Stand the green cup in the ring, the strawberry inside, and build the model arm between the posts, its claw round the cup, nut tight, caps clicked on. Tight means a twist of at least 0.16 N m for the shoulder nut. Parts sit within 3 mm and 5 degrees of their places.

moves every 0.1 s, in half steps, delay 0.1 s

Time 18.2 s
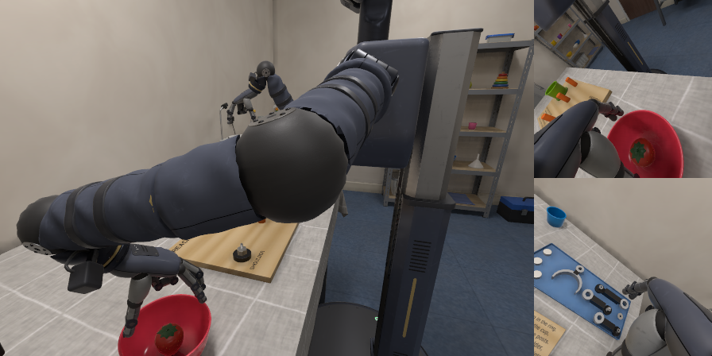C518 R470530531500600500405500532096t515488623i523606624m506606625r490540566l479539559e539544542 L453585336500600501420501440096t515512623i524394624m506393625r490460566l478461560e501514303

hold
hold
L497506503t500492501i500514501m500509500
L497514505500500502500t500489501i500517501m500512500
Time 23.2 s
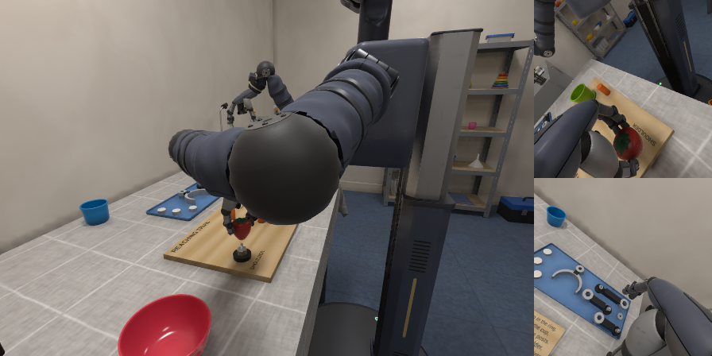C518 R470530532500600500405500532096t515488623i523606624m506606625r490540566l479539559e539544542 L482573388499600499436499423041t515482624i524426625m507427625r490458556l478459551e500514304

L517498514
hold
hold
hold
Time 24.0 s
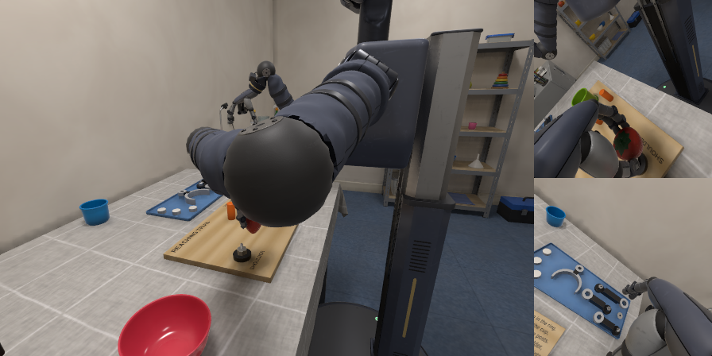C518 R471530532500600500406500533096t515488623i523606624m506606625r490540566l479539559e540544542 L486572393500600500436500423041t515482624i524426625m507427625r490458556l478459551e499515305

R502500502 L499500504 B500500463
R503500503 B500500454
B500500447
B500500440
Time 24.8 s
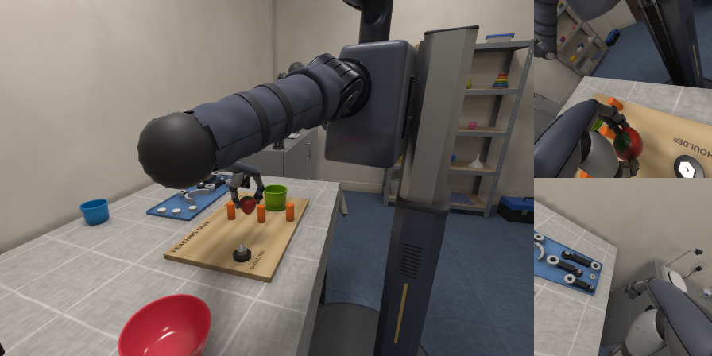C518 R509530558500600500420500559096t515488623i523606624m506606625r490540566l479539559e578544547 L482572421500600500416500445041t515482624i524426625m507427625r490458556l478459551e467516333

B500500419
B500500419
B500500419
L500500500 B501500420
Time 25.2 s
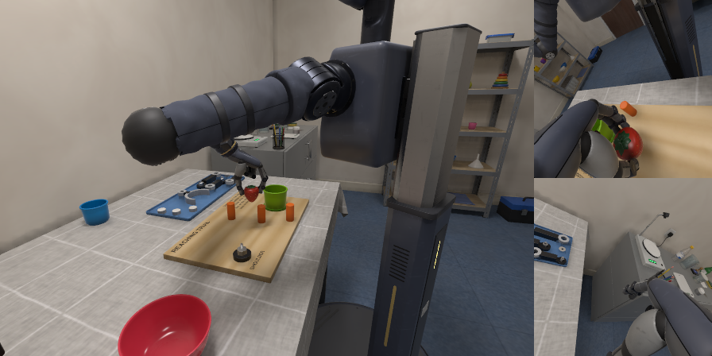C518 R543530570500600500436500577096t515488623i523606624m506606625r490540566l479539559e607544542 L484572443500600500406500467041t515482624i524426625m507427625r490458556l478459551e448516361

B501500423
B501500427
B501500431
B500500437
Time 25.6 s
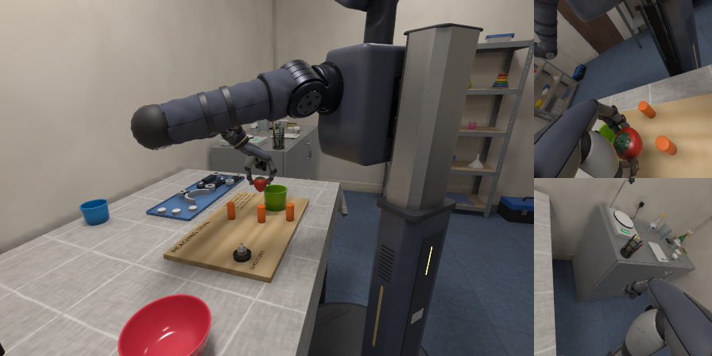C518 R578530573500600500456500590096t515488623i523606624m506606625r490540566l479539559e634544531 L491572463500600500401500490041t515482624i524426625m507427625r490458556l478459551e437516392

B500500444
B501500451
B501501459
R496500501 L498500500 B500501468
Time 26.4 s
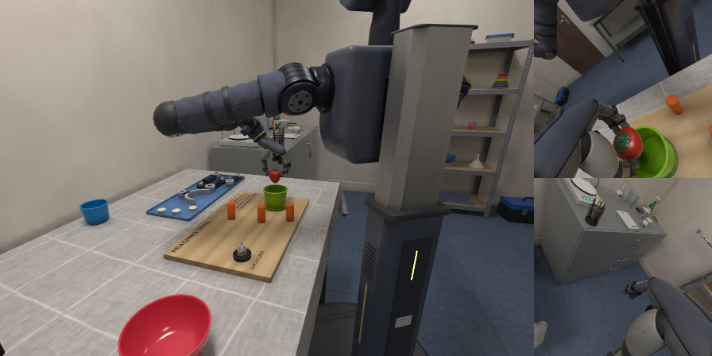C518 R615530567500600500479500598096t515488623i523606624m506606625r490540566l479539559e659544513 L503572482500600500401500515041t515482624i524426625m507427625r490458556l478459551e434516426

hold
hold
hold
L500516500 B500500500
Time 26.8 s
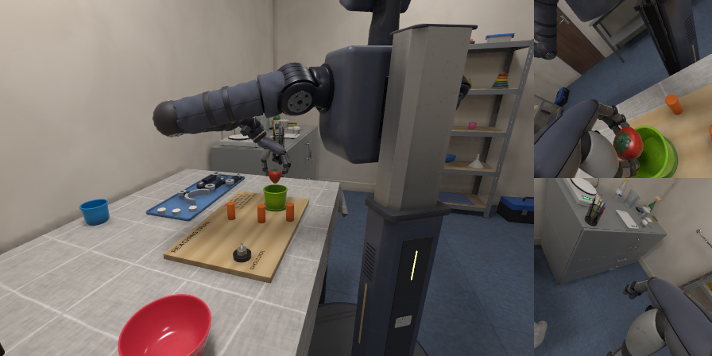C518 R614530567500600500479500598096t515488623i523606624m506606625r490540566l479539559e658544513 L503572482500600500401500515041t515482624i524426625m507427625r490458556l478459551e434515426

L500534500
L502544498
L502544498
L500538500
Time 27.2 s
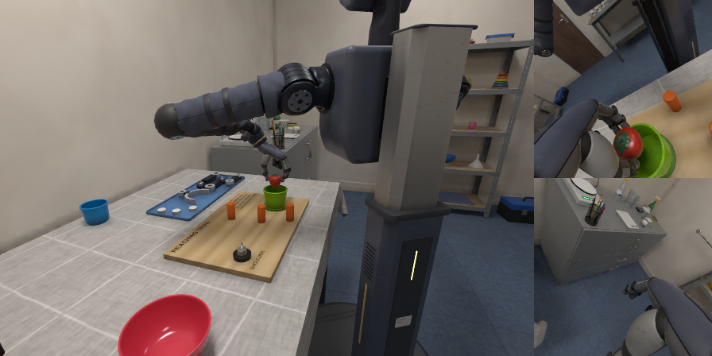C518 R614530567500600500479500598096t515488623i523606624m506606625r490540566l479539559e658544513 L503578482500600500401500515041t515482624i524426625m507427625r490458556l478459551e434518426

L500528500
L500516498
Li499507499m500505499r500499500
hold
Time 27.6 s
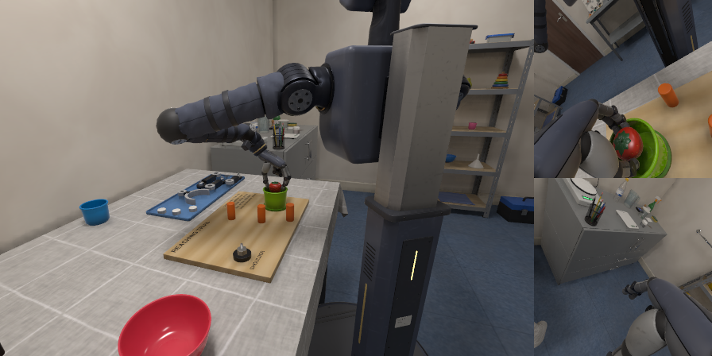C518 R614530567500600500479500598096t515488623i523606624m506606625r490540566l479539559e658544513 L503584482500600500401500515041t515482624i524426625m507427625r490458556l478459551e435520427

hold
hold
Lt501491499i499505500m500504500
Lt500497500i500502500m500501500
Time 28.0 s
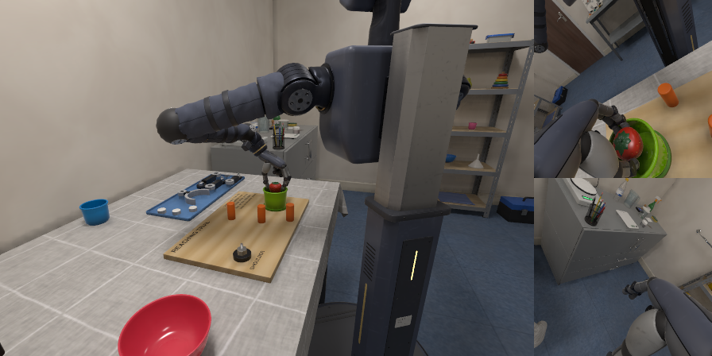C518 R614530567500600500479500598096t515488623i523606624m506606625r490540566l479539559e658544513 L503584482500600500401500515041t515482624i524426625m507427625r490457556l478459551e435520427

Lt500501500i500499500m500499500
Lt500502500i500498500m500498500
Lt500503500i500497500m500497500
Lt500503500i500497500m500497500
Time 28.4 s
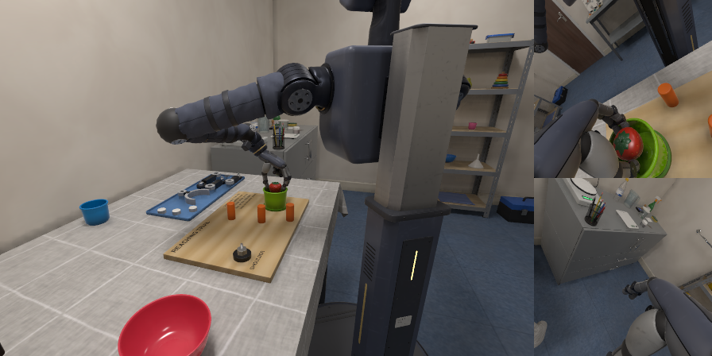C518 R614530567500600500479500598096t515488623i523606624m506606625r490540566l479539559e658544513 L503584482500600500401500515045t515484624i524424626m507425626r490457556l478459551e435520427

hold
Lt500501500m500498500r500501502l500500502
Lt500499500r500502506l500501503
Lt500499500r500500505l501502506
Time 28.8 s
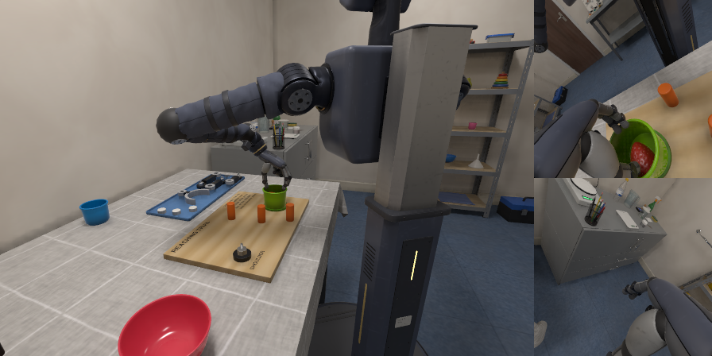C518 R614530567500600500479500598096t515488623i523606624m506606625r490540566l479539559e658544513 L503584482500600500401500515050t515487625i524421626m507422626r490458557l478459552e435520427

L500498500r500501503
L500492500m499499500r500500502l500500503
L500484500r500500502l500500502
L500470500r500500502l500500502
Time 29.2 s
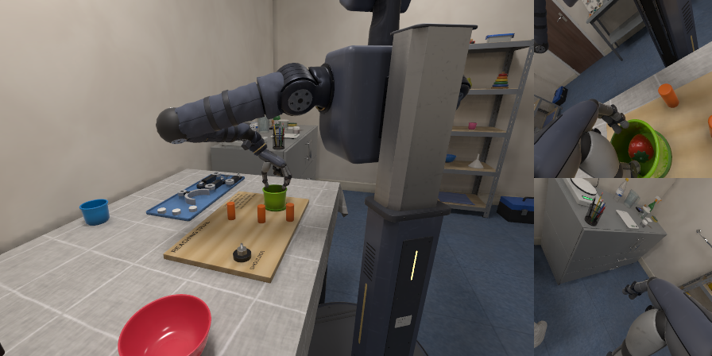C518 R614530567500600500479500598096t515488623i523606624m506606625r490540566l479539559e658544513 L503583482500600500401500515050t515486625i524421626m506421626r490459562l478460557e435520427

L497460503500496500500r500500502
L481462520500480500500r500500502
L464472541500462500500
L451490557500446500500r500501501
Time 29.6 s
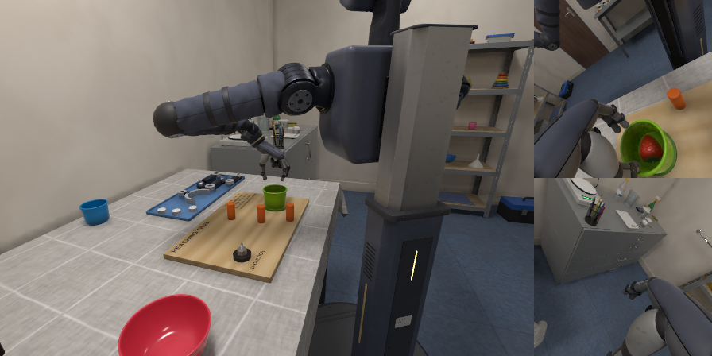C518 R614530567500600500479500598096t515488623i523606624m506606625r490540566l479539559e658544513 L500576485500600500400500504050t515486625i524421626m506421626r490459565l478460559e434516425

L443504565500438500500r500501501
L440512569500434500500
L439512571500434500500
L439512571502434500500
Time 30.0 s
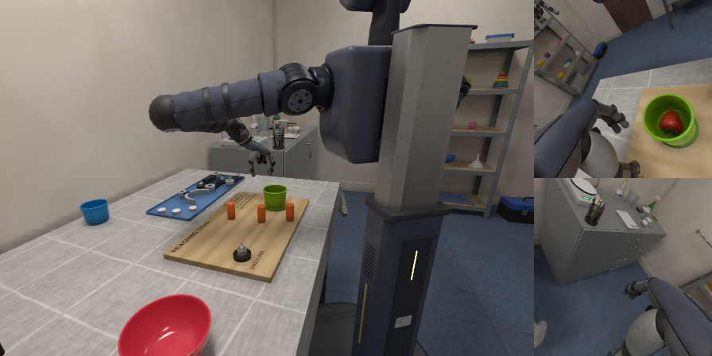C518 R614530567500600500479500598096t515488623i523606624m506606625r490540566l479539559e658544513 L488576499500600499409500459050t515486625i524421626m506421626r490460566l478460559e433512422

L439512571502432500500
L440512569502432502500
L442512569502434502500
L442512569502434500500
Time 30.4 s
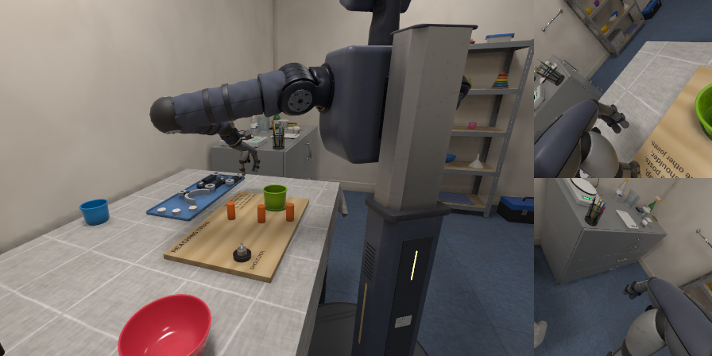C518 R614530567500600500479500598096t515488623i523606624m506606625r490540566l479539559e658544513 L475579514500600499440500420050t515486625i524421626m506421626r490460566l478460559e434513423

L439512571502434500500
L437512570500432502500
L438514568500432502500
L438514566502434502500e513538544
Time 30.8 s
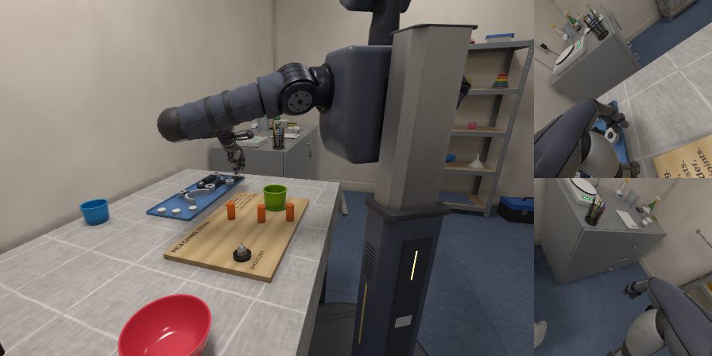C518 R614530567500600500479500598096t515488623i523606624m506606625r490540566l479539559e658544513 L462582529501600499485499401050t515486625i524421626m506421626r490460566l478460559e435520429

L436516566502434502500
L436516566502432502500
L437516564500432502500
L435518561500432502500
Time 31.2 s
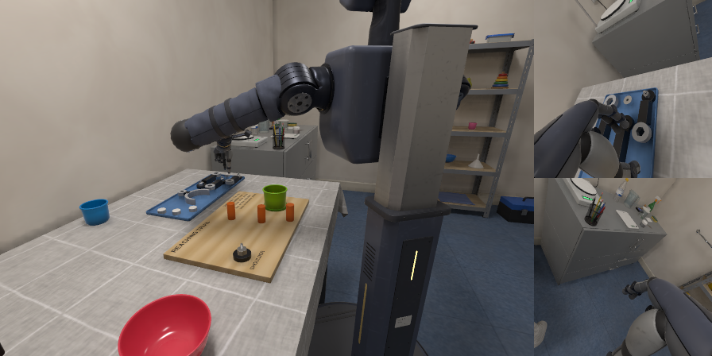C518 R614530567500600500479500598096t515488623i523606624m506606625r490540566l479539559e658544513 L448585543501600500534499406050t515486625i524421626m506421626r490460566l478460559e439529440

L433518561502432502500
L431520561502434502500
L432520559500434502500
L437520554500438502500
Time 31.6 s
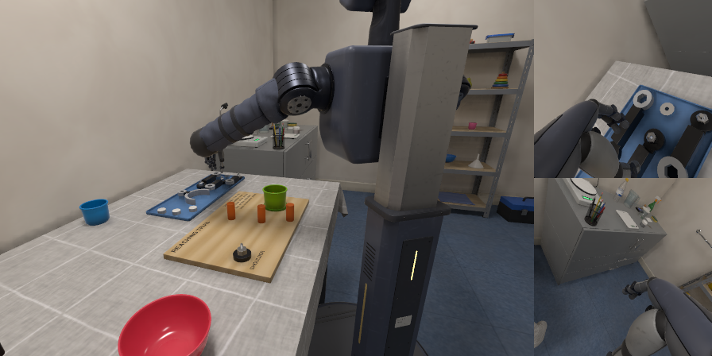C518 R614530567500600500479500598096t515488623i523606624m506606625r490540566l479539559e658544513 L433589556501600500575499434050t515486625i524421626m506421626r490460566l478460559e447537456

L446516548499446504500
L462512535499460504500
L477506520500474502500
L490502508500488502500
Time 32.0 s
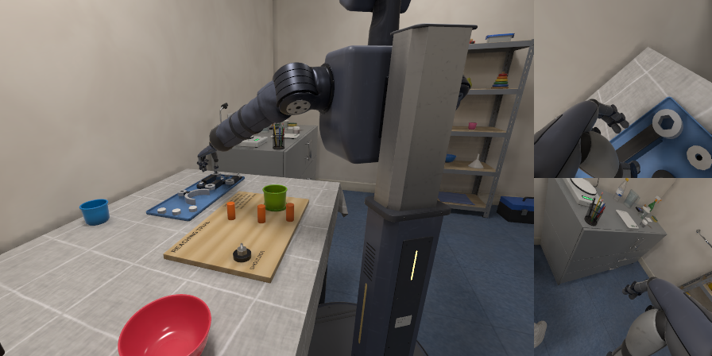C518 R614530567500600500479500598096t515488623i523606624m506606625r490540566l479539559e658544513 L422592565501600500593499464050t515486625i524421626m506421626r490460566l478460559e458537475

L497500503
hold
L500500500
L500502500t500496500i499505500m500505500
L500512500t500495500i499506500
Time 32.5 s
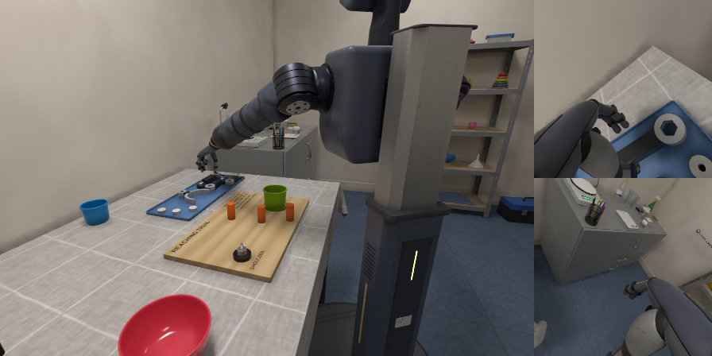C518 R614530567500600500479500598096t515488623i523606624m506606625r490540566l479539559e658544513 L421592566500600500595500467050t515486625i524421626m506421626r490460566l478460559e460536478

L502524502500502502500t500495500i500506500m500505500
L500538502t500495500i500506500m500505500
L500544502t500496500i500506500m500505500
L502538500t500496500i500506500m500506500
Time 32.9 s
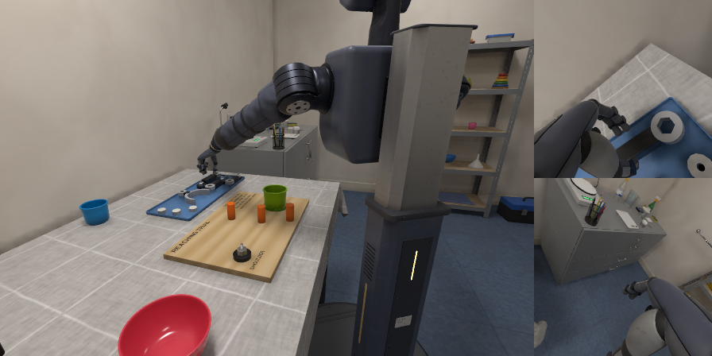C518 R614530567500600500479500598096t515488623i523606624m506606625r490540566l479539559e658544513 L421597566499600500594500466038t515480625i524429626m506427626r490460566l478460559e462537479

L502524500t500495500i500506500m500506500
L500510500t500495500i500506500m500506500
Lt500495500i500506500m500506500
Lt499500500i500501500m500506500
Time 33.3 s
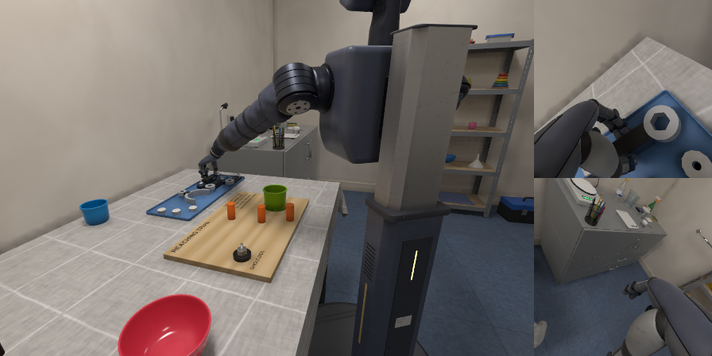C518 R614530567500600500479500598096t515488623i523606624m506606625r490540566l479539559e658544513 L421603567499600500594500466026t515476625i524435626m506434626r490460566l478460559e465539481

Lt500495499i500504499m500502499
L500502500t501488497i499506498m500503498r500500498l501500499
Lt501482496i499508498m500505497r500500497l501500497
Li499508497m500506497
Lt501484496r500500497
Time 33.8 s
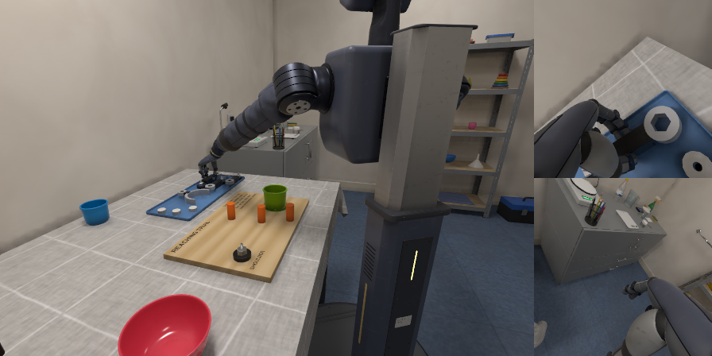C518 R614530567500600500479500598096t515488623i523606624m506606625r490540566l479539559e658544513 L421603566499600500594501467024t515475625i524437626m506436625r490460564l479460558e465539481

Lr500500497l500500498
Ll500500498
L500496500i498508498r500500497l500499498
L500480500
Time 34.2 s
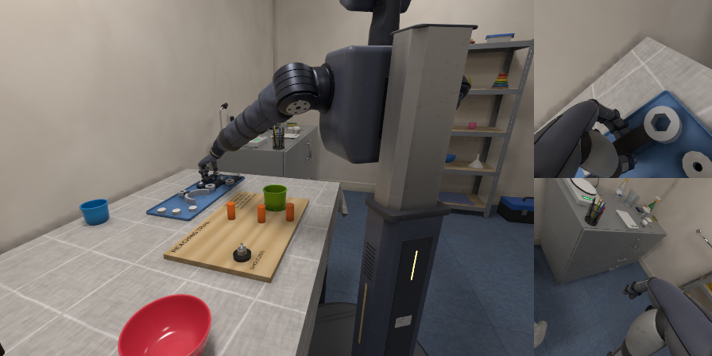C518 R614530567500600500479500598096t515488623i523606624m506606625r490540566l479539559e658544513 L421603566499600500594500467023t515475625i524437625m506436625r490460561l479460555e465539481

L502460498500502500500t502485496r500499497l500499498
L512436492500512500500e459488464
L526422485500524500500
L543438473500542500500i499509497r500499498l500499498
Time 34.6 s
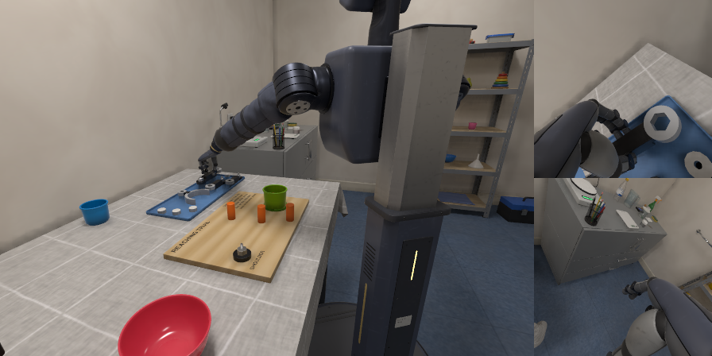C518 R614530567500600500479500598096t515488623i523606624m506606625r490540566l479539559e658544513 L423595566499600500593501463023t515474625i524436626m506436625r490459558l478459553e460537477

L561464464500558498500
L571482458498566498500
L573486459498568498500r499498499
L572488461500568498500e462480432
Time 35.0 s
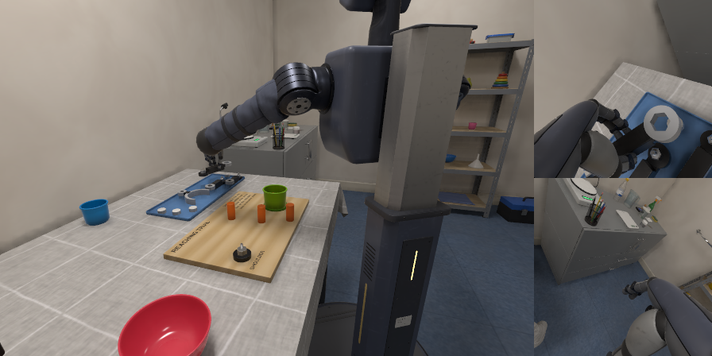C518 R614530567500600500479500598096t515488623i523606624m506606625r490540566l479539559e658544513 L434586559499600500572501431023t515475624i524437626m506436625r490459556l478458551e449537461

L570488460500568498500
L571488458498568498500
L572488461498566498500
L572488461500566498500
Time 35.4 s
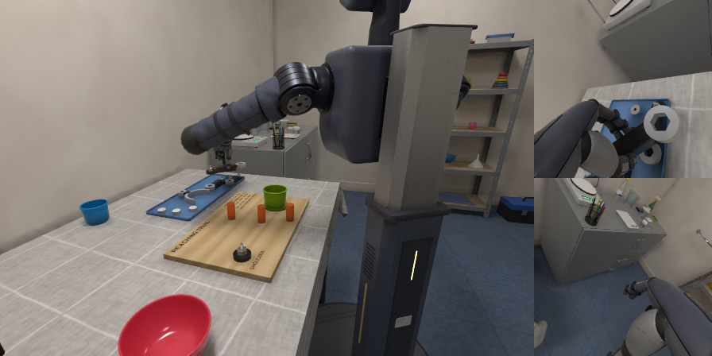C518 R614530567500600500479500598096t515488623i523606624m506606625r490540566l479539559e658544513 L449583550499600500530500405023t515475625i524437626m506436625r490457556l478458551e442533448

L570488460500568498500
L570486460500568500500
L570486460500568500500
L570486460500566498500
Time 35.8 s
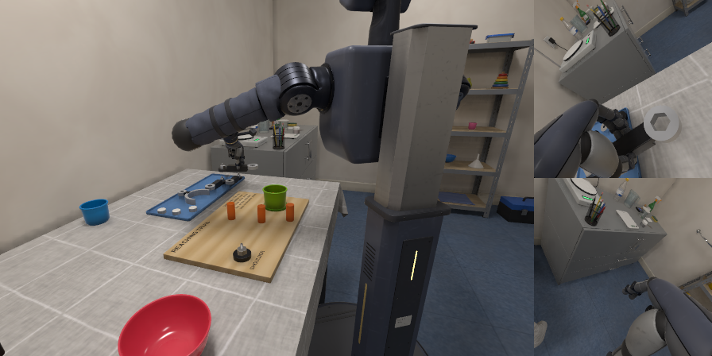C518 R614530567500600500479500598096t515488623i523606624m506606625r490540566l479539559e658544513 L465581542499600500481500402023t515475624i524437626m506436625r490457556l478458551e439528441

L572486461498566498500
L572488461498568498500
L572488463500568498500
L570488462500566498500
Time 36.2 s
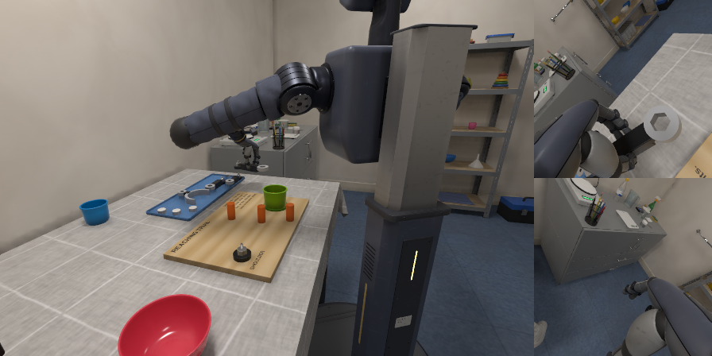C518 R614530567500600500479500598096t515488623i523606624m506606625r490540566l479539559e658544513 L480578533499600500436500423023t515475625i524437626m506436625r490457556l478458551e438527441

L570486460500566500500
L572486461500568500500
L572486463498568500500
L572488463498566500500e518512547
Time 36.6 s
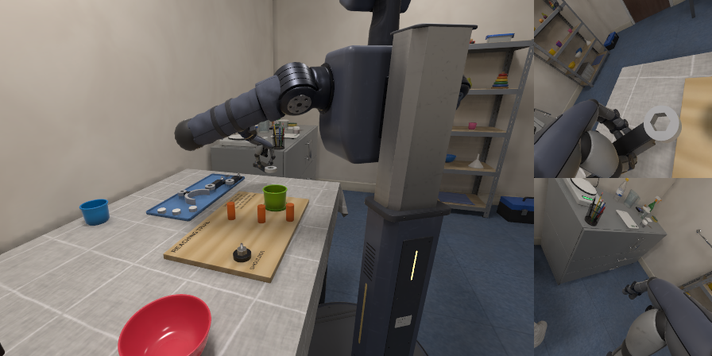C518 R614530567500600500479500598096t515488623i523606624m506606625r490540566l479539559e658544513 L495576524499600501407500463023t515475625i524437626m506436625r490457556l478458551e440530446

L570488462498564500500
L564488463498560498500
L556488469500554498500
L542492477500540500500t503484496
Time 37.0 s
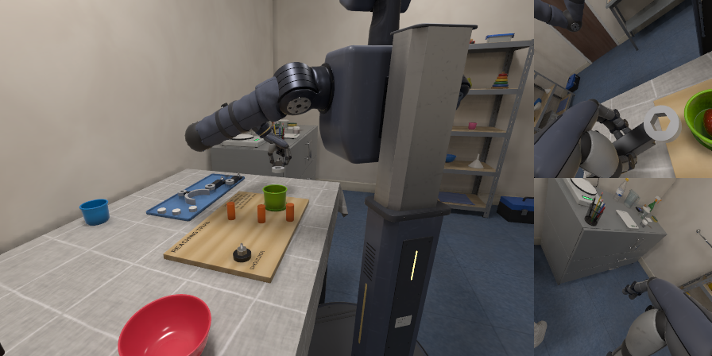C518 R614530567500600500479500598096t515488623i523606624m506606625r490540566l479539559e658544513 L510573516500600500400500510023t515475624i524437626m506436625r490457556l478458551e445533456

L528494484500526500500
L514498491498512500500
hold
L500500500500500500500
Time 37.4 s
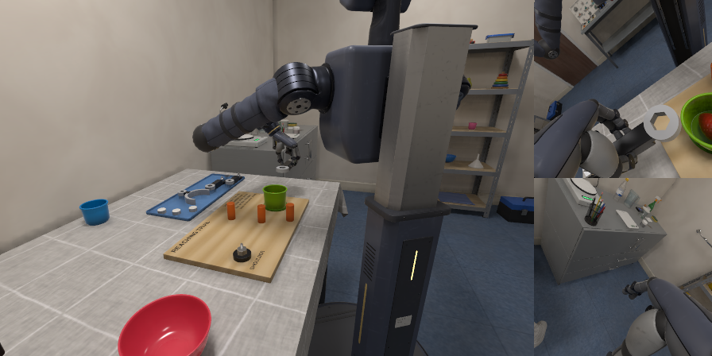C518 R614530567500600500479500598096t515488623i523606624m506606625r490540566l479539559e658544513 L517572512500600500405500531023t516475625i524437626m506436625r490457556l478458551e448534461

hold
L500498500
B500500505
B500500513
B500500524
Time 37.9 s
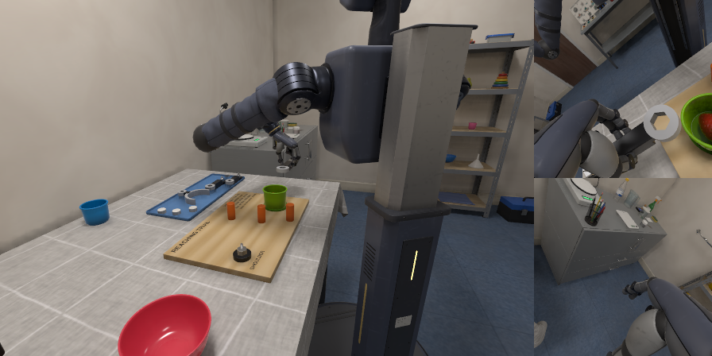C518 R614530567500600500479500598096t515488623i523606624m506606625r490540566l479539559e658544513 L516572512500600500405500531023t516475625i524437626m506436625r490457556l478458551e448534461

R496500499 L496500499 B500500533
B500500542
B500500550
R498498500 B500500557
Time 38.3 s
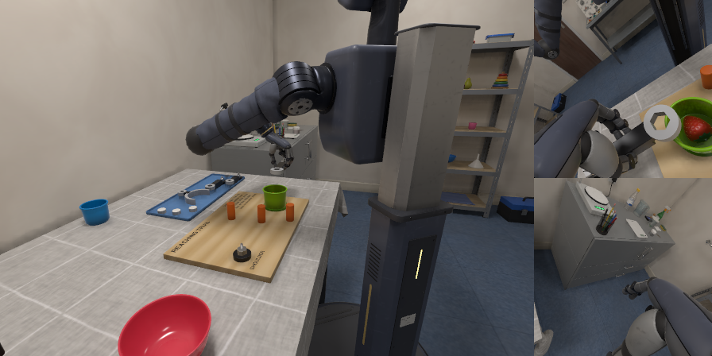C518 R600530570500600500470500595096t515488623i523606624m506606625r490540566l479539559e649544520 L508572506500600500402500522023t516475625i524437626m506436625r490457556l478458551e445534449

B500500563
B500500569
L498498498 B499500574
B499500578
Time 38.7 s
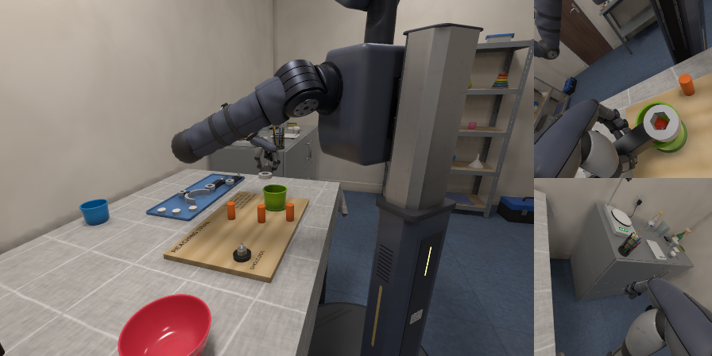C518 R572530573500600500453500588096t515488623i523606624m506606625r490540566l479539559e629544533 L493572493500600500400500503023t516475625i524437626m506436625r490457556l478458551e442534424

B500500580
B500500581
R498500500 B500500581
B500500580
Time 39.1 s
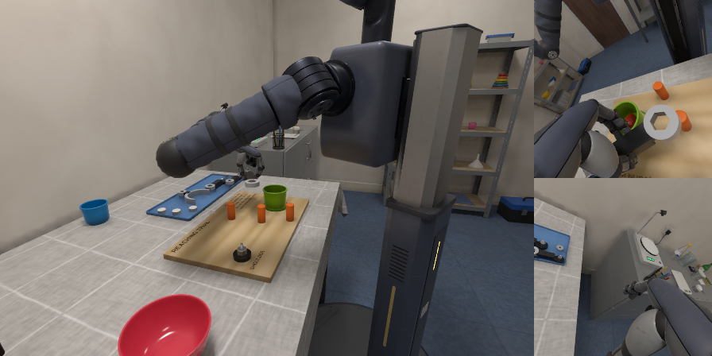C518 R536530568500600500433500574096t515488623i523606624m506606625r490540566l479539559e602544543 L479572471500600500402500479023t516475625i524437626m506436625r490457556l478458551e446534393

B500500578
R502500500 B499500574
B499500570
Lt501484496 B500500564
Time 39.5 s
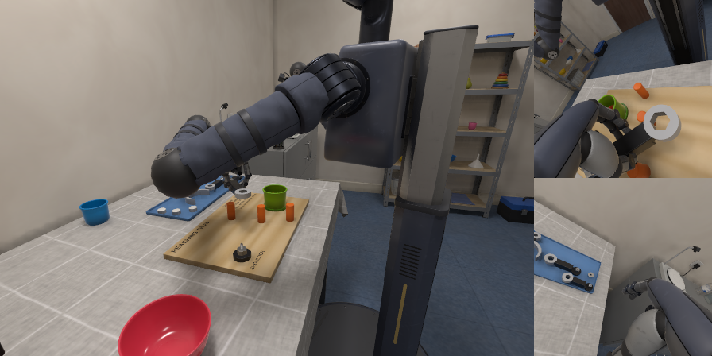C518 R503530555500600500418500557096t515488623i523606624m506606625r490540566l479539559e573544546 L470572448500600500410500457023t516475625i524437626m506436625r490457556l478458551e456534364

L502500500 B500500558
B500500550
R502500500 B500500542
L502498502 B500500533
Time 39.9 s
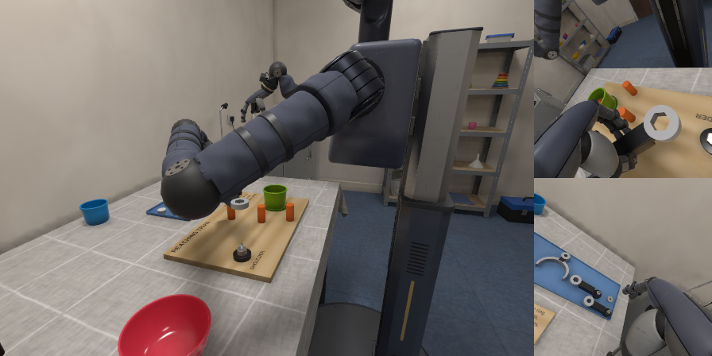C518 R481530540500600500409500541096t515488623i523606624m506606625r490540566l479539559e551544544 L468572429500600500419500442023t516475625i524437626m506436625r490457556l478458551e469534344

R503500503 B500500524
B500500515
R503500503 L500498502
hold
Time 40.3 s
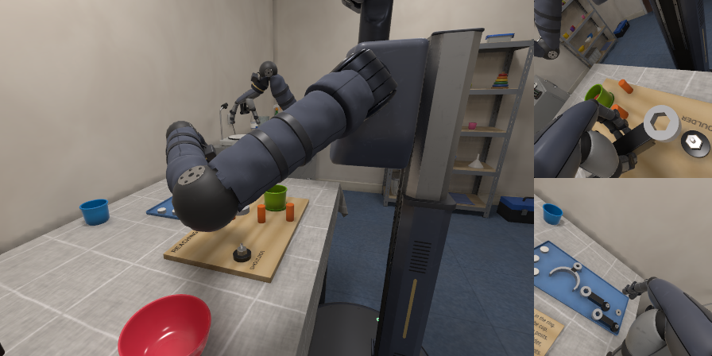C518 R472530533500600500406500534096t515488623i523606624m506606625r490540566l479539559e542544542 L468572421500600500424500435023t516475625i524437626m506436625r490457556l478458551e475534336

hold
hold
hold
L500502498
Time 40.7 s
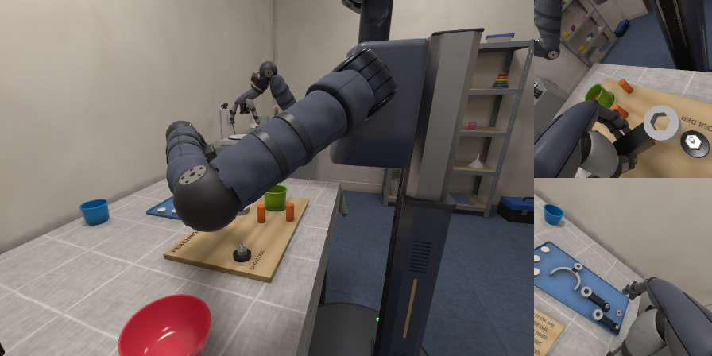C518 R472530533500600500406500534096t515488623i523606624m506606625r490540566l479539559e542544542 L468572421500600500424500435023t516474625i524437626m506436625r490457556l478458551e475534336

L499516496
L497534493500498500500
L499542494
L500538498
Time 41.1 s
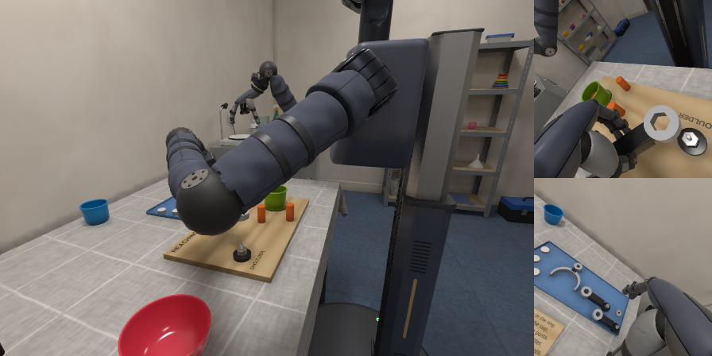C518 R473530533500600500406500534096t515488623i523606624m506606625r490540566l479539559e542544542 L467577420500600500424500435023t516474625i524437626m506436625r490457556l478458551e476536335

L500524500
hold
hold
hold
hold
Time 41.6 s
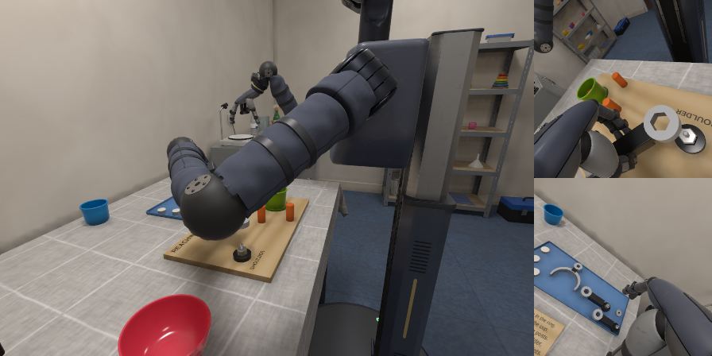C518 R473530533500600500406500534096t515488623i523606624m506606625r490540566l479539559e542544542 L467582420500600500424500435023t516474625i524437626m506436625r490457556l478458551e478537335

L502512490
L502528480502498502500
L504544474
L504552474502498502500
